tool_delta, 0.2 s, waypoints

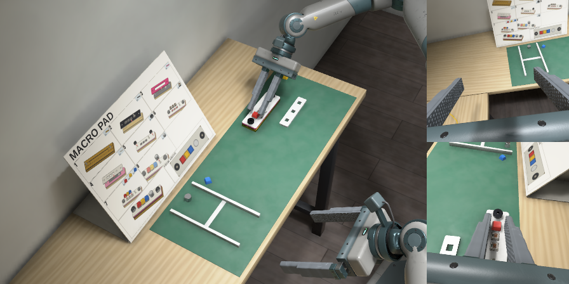R 69 1374 1279, -43 65 -63, -83 -1 55, 25. L 131 1102 667, -72 58 37, 50 7 86, 128. Base. Camera 1423, -3 76 64, 100 4 0

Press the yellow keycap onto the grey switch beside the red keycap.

R498500466489500509505 L500500500500500500500 B500500500
